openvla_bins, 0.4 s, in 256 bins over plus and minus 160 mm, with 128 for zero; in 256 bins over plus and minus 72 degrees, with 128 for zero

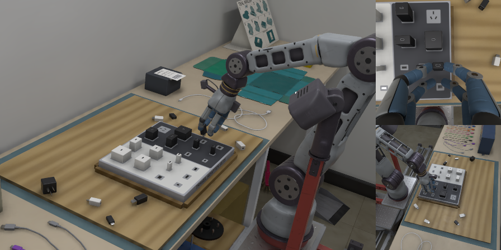R 66 9 1522, -37 74 56, 48 -36 80, 19, tips 18 -18 147, 18 18 146, -18 13 145, -18 -13 145. Base. Camera 789, 11 -89 -45

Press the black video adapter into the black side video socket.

128 133 134 128 127 129 10 128 126 128 128 130 129 128 129 129 128 126 129 128 128 128
